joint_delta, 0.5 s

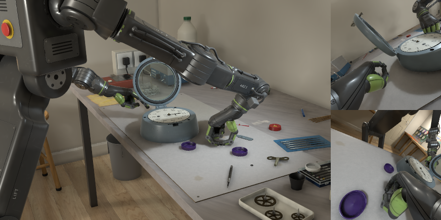R joints 48 36 -57 35 93 -96 -131, 424 -361 -5, -9 -1 -100, -54 84 4, 0, tips 17 35 106, 19 55 108, 7 44 67, -10 40 59, -21 40 54. L joints 38 40 -80 99 2 -24 68, 448 43 26, 15 -34 -93, -83 47 -31, 0, tips 33 -78 94, 29 -110 122, 5 -40 64, -10 -38 59, -22 -37 54. Torso joints 470. Base. Camera -638 -989 554, 74 59 -33, 61 -79 -4

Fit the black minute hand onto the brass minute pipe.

R496509503521502498512500t501503499i501496498m500501496r500502498l500501498 L500500500501499499500500i500500500m500501501r500500500l500500500 B500500500
